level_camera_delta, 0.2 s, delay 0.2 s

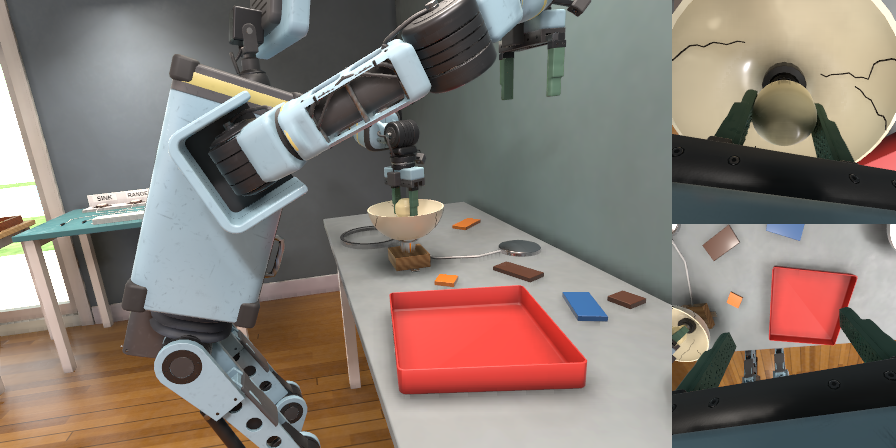R 345 1 780, 0 100 0, 25 0 -97, 110. L 164 285 1118, -1 100 0, 54 0 -84, 55. Base. Camera 438, -3 26 96, 100 10 0

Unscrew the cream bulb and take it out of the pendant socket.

R500500500 L501500501501400500495 B500500500
